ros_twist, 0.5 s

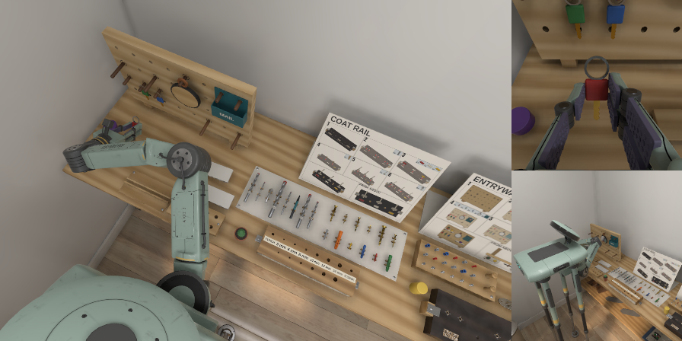R 639 485 125, 85 1 -53, 1 -100 0, 27. Base. Camera 278 -110 1100, 39 11 -92, 43 -90 7

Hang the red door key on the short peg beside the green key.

twist: {linear: {x: 0.106, y: 0.129, z: 0.034}, angular: {x: 0.01, y: -0.71, z: 0.00}}
gripper: {position: 0.022}
cmd_vel: {linear: {x: 0.000, y: 0.000}, angular: {z: 0.000}}
